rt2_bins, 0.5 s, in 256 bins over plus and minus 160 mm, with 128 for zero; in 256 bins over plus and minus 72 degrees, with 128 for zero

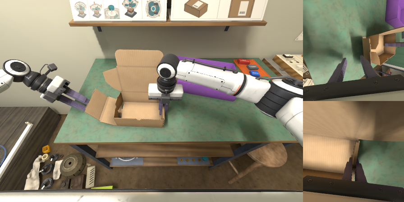R 461 -54 30, 0 0 -100, -4 -100 0, 8. L 473 299 56, -2 -62 -78, -1 -78 62, 50. Base. Head 0 52. Camera 146 0 513, 62 0 -78, 0 -100 0

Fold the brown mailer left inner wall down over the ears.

0 128 128 128 128 128 128 244 127 64 158 115 128 128 155 128 128 128 128 128
